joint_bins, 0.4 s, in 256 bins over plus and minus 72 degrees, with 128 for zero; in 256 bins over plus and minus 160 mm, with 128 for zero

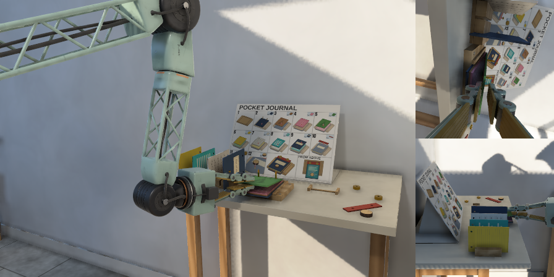R joints 18 70 126 3 -98 -92, 860 -282 59, 93 -34 -13, 14 0 99, 13. Torso joints 157. Base. Camera -139 -732 423, 85 50 -19, 50 -87 -4

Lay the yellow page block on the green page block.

128 128 130 128 126 128 19 128 128 128 128
